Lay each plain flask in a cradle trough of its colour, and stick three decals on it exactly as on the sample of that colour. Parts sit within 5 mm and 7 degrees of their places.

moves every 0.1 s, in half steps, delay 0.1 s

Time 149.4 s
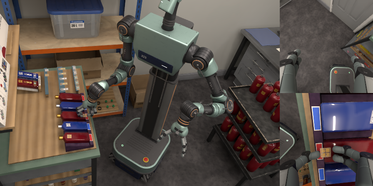C545 R454816502469595490410468472026t500478629i512521630m488521630e514772574 L580777431477590463415500552126t500575645i512426647m488426647e657753491

Rt500501500
hold
Ri500499500m500499500
hold
hold
Rt500501500
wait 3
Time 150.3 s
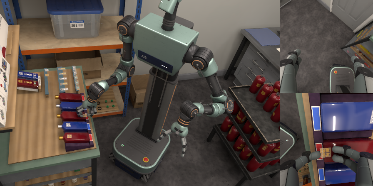C545 R454816502469595490410468472026t500478629i512521630m488521630e514772574 L580777431477590463414500552126t500575645i512426647m488426647e657753491

hold
hold
hold
hold
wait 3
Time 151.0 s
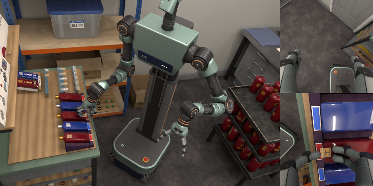C545 R454816502469595491410468472025t500479629i512521630m488521630e514772574 L580777431477590463415500552126t500575645i512426647m488426647e657752491

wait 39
R499498502t500501500i500499500m500499500
R497498501i500498500m500498500
Rt500502499
R497498501
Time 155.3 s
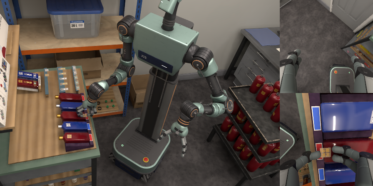C545 R454816502470595491409468472024t500479629i512520630m488520630e514772574 L580777431477590463414500552126t500575645i512426647m488426647e657753491

R497498501i500499500m500499500
Rt500501500i500499500m500499500
Rt500501500m500499500
Rt500501500i500499500m500499500
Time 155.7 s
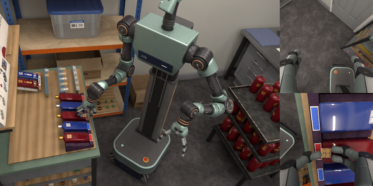C545 R454816502470595491409468472021t500481628i512519630m488519630e513772574 L580777431477590463414500552126t500575645i512426647m488426647e657752491

R499498502t500501500i500499500m500499500
Rt500504501i500496501m500496501
R499498502500502500500t500501501i500499501m500499501
R499500502498510499500t500501500i500499500m500499500
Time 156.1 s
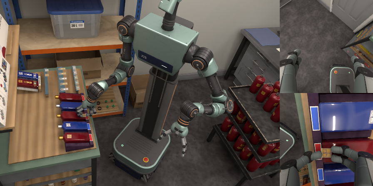C545 R454816502470595491409468472018t500482629i512518630m488517630e513772574 L580777431477590463415500552126t500575645i512426647m488426647e657752491

R499502504494516498500
R499500504496514499500t500502499i500498499m500498499
R499500504498508499500
R499500502498504499500
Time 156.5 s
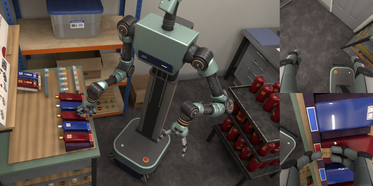C545 R453816502469595491407468480017t500483629i512517630m488517630e513772574 L580777431477590463415500552126t500575645i512426647m488426647e657753491

hold
hold
R501498503t500501500m500499500
R501496503
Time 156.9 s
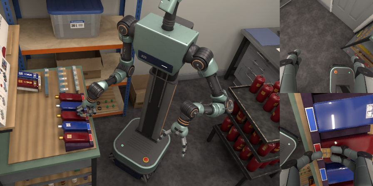C545 R453816502470595491407468482017t500483629i512517630m488517630e513772574 L580777431477590463414500552126t500575645i512426647m488426647e657753491

R499494502
R499492502
R497490501
R497488501
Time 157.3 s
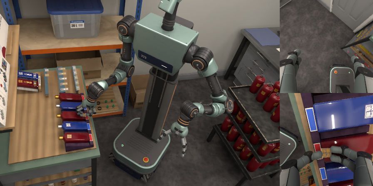C545 R453816502470595491407468482017t500483629i512517630m488516630e513772574 L580777431477590463414500552126t500575645i512426647m488426647e657752491

hold
hold
R499498502
hold
R496498501
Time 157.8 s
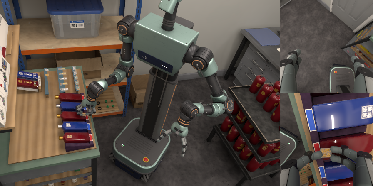C545 R453814502470595491407468482017t500483629i512517630m488516630e513772574 L580777431477590463415500552126t500575645i512426647m488426647e657752491

R478492497502498501500
R458486492503494499500
R439482488503492497500
R429480485503490497500
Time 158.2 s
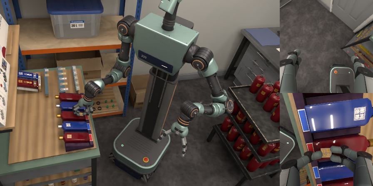C545 R447812500470595491407469479017t500482629i512517630m488516630e507772572 L580777431477590463415500552126t500575645i512426647m488426647e657752491

R427478484503490497500
R433478486503492499500
R451486490503494499500
R465496492
